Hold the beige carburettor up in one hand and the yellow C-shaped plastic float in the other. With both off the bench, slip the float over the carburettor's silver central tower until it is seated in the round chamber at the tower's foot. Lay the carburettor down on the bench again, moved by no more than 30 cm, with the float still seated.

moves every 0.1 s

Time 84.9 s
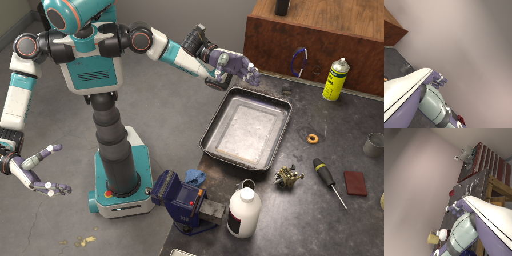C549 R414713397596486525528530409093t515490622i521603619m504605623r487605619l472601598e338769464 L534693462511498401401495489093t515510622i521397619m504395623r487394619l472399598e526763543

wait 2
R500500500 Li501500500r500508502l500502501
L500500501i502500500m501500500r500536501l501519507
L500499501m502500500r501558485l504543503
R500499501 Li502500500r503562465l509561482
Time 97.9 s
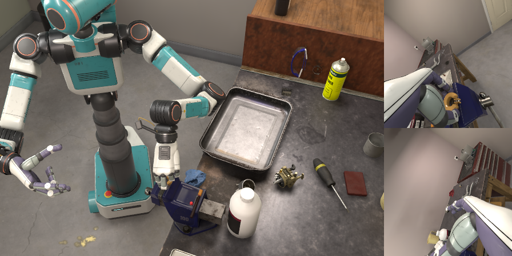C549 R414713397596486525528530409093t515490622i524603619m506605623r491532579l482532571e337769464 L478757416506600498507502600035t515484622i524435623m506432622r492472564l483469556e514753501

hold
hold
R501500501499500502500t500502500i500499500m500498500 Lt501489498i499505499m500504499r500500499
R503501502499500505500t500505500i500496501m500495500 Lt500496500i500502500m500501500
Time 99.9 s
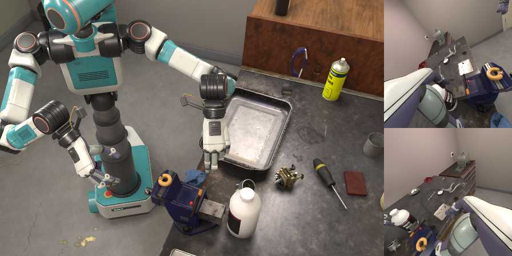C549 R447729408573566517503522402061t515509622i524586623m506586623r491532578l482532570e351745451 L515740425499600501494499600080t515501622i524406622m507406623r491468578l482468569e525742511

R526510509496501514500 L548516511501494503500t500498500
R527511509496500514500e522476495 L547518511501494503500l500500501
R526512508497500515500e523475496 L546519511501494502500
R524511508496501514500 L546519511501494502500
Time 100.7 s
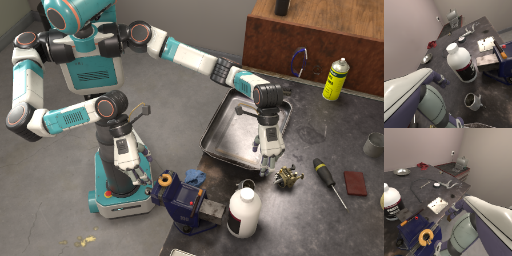C549 R468740414539592507495509401061t515509622i524586623m506586623r491532578l482532570e373726450 L556758435489599504476493597079t515499622i524406622m507406623r491468578l482468570e531743526

R520512507497501514500e530480508 L545522510501493503500
R519512507497500514500e529477509 L545522510501492503500
R516511506496500514500e528478510 L542523510502492503500
R513509504496500512500e524480511 L538522509502492503500
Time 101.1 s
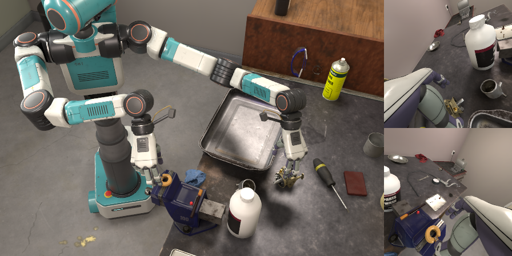C549 R475746416518598501493503400061t515509622i524586623m506586623r491532578l482532570e386717454 L575768439483598505466489593079t515499622i524406622m507406623r491468578l482468570e531742523

R511509504497500509500e520483510 L530521507502492503500
R510508504498501506500e517486510 L521517505501492503500
R505506502 L510511502501495502500
R501500501500500501500 L503502500
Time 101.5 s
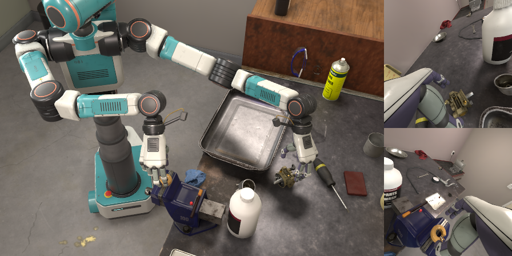C549 R478748417511599499492500400061t515509622i524586623m506586623r491532578l482532570e394711458 L583774441478597505458486590079t515499622i524406622m507406623r491468578l482468570e529738518

hold
R500499500
R500500502t500502500i500498500m500498500 L500500502t500499500i500502500m500503500
R500506501t500505500i500495500m500495500e499498500 L499507501t500495500i500505501m500506500
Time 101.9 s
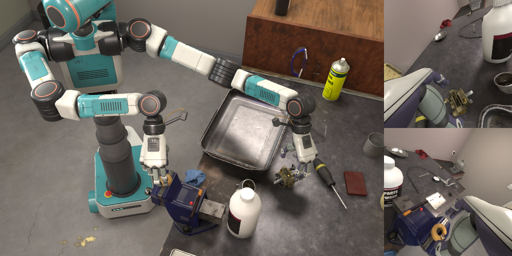C549 R479749418510599499492500400060t515510622i524585623m506585623r491532578l482532570e394712458 L583775442478598505458486590077t515499622i524407622m507407623r491468578l482468570e529738519

R498513499i500495500e497498499 L497516498i500503501
R499515500t500504500i500495500m500495500e497501498 L498519498t500495500i500505501m500506500e498510502
R499515501i500495500m500495500 L498518500t500497500i500507500m500505500
R500511500t500502500i500495500m500495500 L499513501t500497500i500505500m500505500
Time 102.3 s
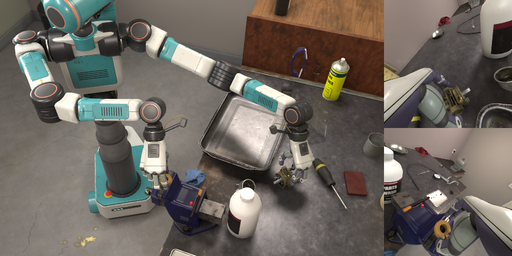C549 R478756417510599499492500400049t515515622i524578623m506578623r491532578l482532570e393712457 L582783441478597505458486590064t515493622i524414623m507414623r491468578l482468570e528742519

R500506501t500502500i500495500m500495500 L499508501t500497500i500504500m500505500
R500503502t500503500i500495500m500495500 L499504502t500497500i500505500m500505500
Ri500495500m500495500 Lt500497500i500506500m500505500
Rt499503500i500495500m500495500 Lt500496500i500501500m500505500
